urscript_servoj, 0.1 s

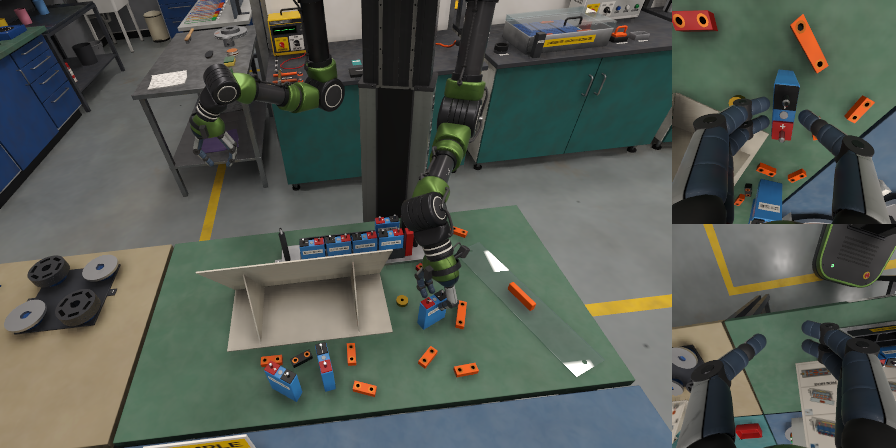R joints 32 -11 129 -24 -86 -146, 347 -441 266, 0 0 -100, -32 95 0, 39, tips 0 -29 146, 12 27 147, -12 27 147. L joints -7 8 80 -35 -67 -118, 559 218 98, 0 0 -100, 68 73 0, 31, tips 0 25 145, 12 -24 147, -12 -24 147. Torso joints 813. Base. Camera 1119 197 859, -68 -26 -69, -29 95 -7
servoj([0.5632, -0.1865, 2.2562, -0.4188, -1.5004, -2.5502]) # right
rq_move(177) # right
set_thumb([0.000, -0.029, 0.146]) # right
set_index([0.012, 0.027, 0.147]) # right
set_middle([-0.012, 0.027, 0.147]) # right
servoj([-0.1261, 0.1423, 1.4035, -0.6024, -1.1633, -2.0587]) # left
rq_move(191) # left
set_thumb([0.000, 0.025, 0.145]) # left
set_index([0.012, -0.024, 0.147]) # left
set_middle([-0.012, -0.024, 0.147]) # left
set_torso([0.813])
set_base([0.000, 0.000, 0.0000])

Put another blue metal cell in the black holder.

set_index([0.012, 0.028, 0.147]) # right
set_middle([-0.012, 0.027, 0.146]) # right
servoj([-0.1259, 0.1458, 1.3687, -0.6111, -1.1348, -2.0384]) # left
rq_move(208) # left
set_thumb([0.000, 0.021, 0.145]) # left
set_index([0.012, -0.019, 0.147]) # left
set_middle([-0.012, -0.018, 0.147]) # left
set_base([0.000, 0.000, -0.0004])
